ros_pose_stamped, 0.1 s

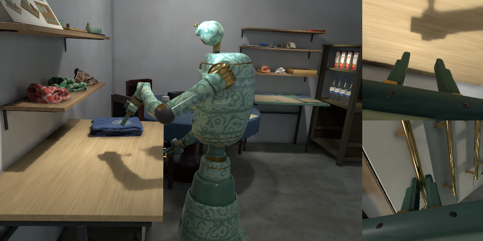R 298 -400 633, 83 -1 -55, -55 -1 -83, 12. L 527 71 989, 50 0 -86, -1 100 -1, 44. Base. Camera 289 1505 1397, -5 -96 -26, -100 3 5
right_pose: {position: {x: 0.2978, y: -0.4000, z: 0.6334}, orientation: {x: -0.624, y: 0.622, z: -0.339, w: 0.330}}
right_gripper: {position: 0.0117}
left_pose: {position: {x: 0.5270, y: 0.0714, z: 0.9893}, orientation: {x: -0.007, y: 0.965, z: -0.001, w: 0.261}}
left_gripper: {position: 0.0441}
base: {forward: 0.0000, left: 0.0000, turn_left: 0.000}

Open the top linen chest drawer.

right_pose: {position: {x: 0.2783, y: -0.3990, z: 0.6320}, orientation: {x: -0.621, y: 0.628, z: -0.333, w: 0.331}}
right_gripper: {position: 0.0000}
left_pose: {position: {x: 0.5275, y: 0.0716, z: 0.9889}, orientation: {x: -0.007, y: 0.965, z: -0.001, w: 0.260}}
